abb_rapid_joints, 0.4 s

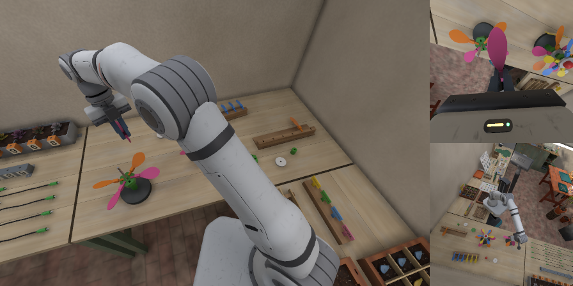R joints -63 42 67 2 87 9, 324 535 321, -17 -23 -96, 80 -60 0, 8. Torso joints 598. Base. Head 11 53. Camera -4 165 801, 59 12 -80, 20 -98 0
MoveAbsJ [-62.8,42.2,66.8,2.5,87.4,9.0], vmax, fine, tool0;
g_MoveTo 8.2;
Set_torso [598.1];
Set_base [0.0,0.0,0.0];
Set_head [11.4,53.3];

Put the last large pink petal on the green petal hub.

MoveAbsJ [-68.6,53.1,57.1,3.4,85.9,11.8], vmax, fine, tool0;
g_MoveTo 6.7;
Set_base [0.2,0.0,0.0];
